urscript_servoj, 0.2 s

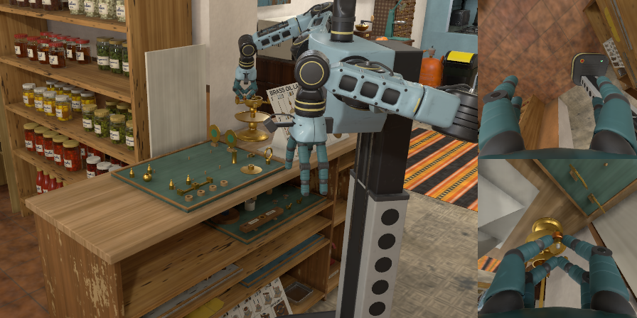R joints 58 129 -80 118 78 -67 6, 209 -627 237, -3 -35 -94, 99 -14 2, 11, tips 19 -13 130, 19 14 130, -19 5 128, -19 -5 128. L joints 93 116 -74 133 -78 105 -72, 263 429 335, 0 0 -100, 0 -100 0, 112, tips 19 66 131, 19 -66 131, -19 -66 131, -19 66 131. Torso joints 782. Base. Camera 552 1350 751, -15 -92 -37, -99 16 1
servoj([1.0180, 2.2524, -1.3977, 2.0591, 1.3691, -1.1684, 0.0999]) # right
rq_move(231) # right
set_thumb([0.019, -0.013, 0.130]) # right
set_index([0.019, 0.014, 0.130]) # right
set_middle([-0.019, 0.005, 0.128]) # right
set_ring([-0.019, -0.005, 0.128]) # right
servoj([1.6242, 2.0175, -1.2917, 2.3152, -1.3605, 1.8266, -1.2488]) # left
rq_move(0) # left
set_thumb([0.019, 0.066, 0.131]) # left
set_index([0.019, -0.066, 0.131]) # left
set_middle([-0.019, -0.066, 0.131]) # left
set_ring([-0.019, 0.066, 0.131]) # left
set_torso([0.782])
set_base([0.000, 0.000, 0.0000])

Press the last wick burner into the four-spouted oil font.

servoj([1.0222, 2.2768, -1.4765, 1.8757, 1.4199, -1.0918, -0.0346]) # right
rq_move(255) # right
set_thumb([0.018, 0.013, 0.116]) # right
set_index([0.020, -0.027, 0.099]) # right
set_middle([-0.019, -0.026, 0.103]) # right
set_ring([-0.019, 0.026, 0.103]) # right
servoj([1.6241, 2.0167, -1.2915, 2.3155, -1.3610, 1.8268, -1.2479]) # left
set_base([0.000, 0.000, -0.0005])
